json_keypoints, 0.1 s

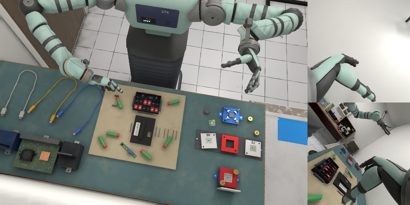R 425 -144 188, 18 41 -89, 6 90 42, 60, tips 13 -11 103, 13 88 104, 5 37 62. L 468 291 560, 73 -68 6, -68 -73 -8, 81, tips 13 10 103, 18 -89 104, 3 -89 105. Base. Camera 842 96 1200, -36 -4 -93, -17 99 2
{"right": {"points": [403.5, -193.4, 295.7, 423.1, -180.7, 171.4, 427.8, -108.3, 205.3], "thumb": [12.7, -10.6, 103.2], "index": [13.0, 87.6, 104.3], "middle": [5.1, 36.7, 62.3]}, "left": {"points": [381.0, 373.1, 552.7, 434.3, 254.5, 555.7, 502.5, 327.9, 563.7], "thumb": [12.7, 10.3, 103.3], "index": [17.8, -89.0, 104.3], "middle": [3.4, -89.5, 105.3]}, "base": [0.0, 0.0, 0.000]}

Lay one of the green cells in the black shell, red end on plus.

{"right": {"points": [425.7, -185.2, 275.0, 400.9, -162.8, 153.0, 431.2, -96.3, 185.2], "thumb": [12.6, -10.3, 103.3], "index": [13.7, 89.0, 104.3], "middle": [4.8, 36.1, 62.8]}, "left": {"points": [381.0, 373.4, 552.3, 434.2, 254.7, 555.3, 502.5, 328.1, 563.2]}, "base": [-0.2, 0.1, 0.000]}
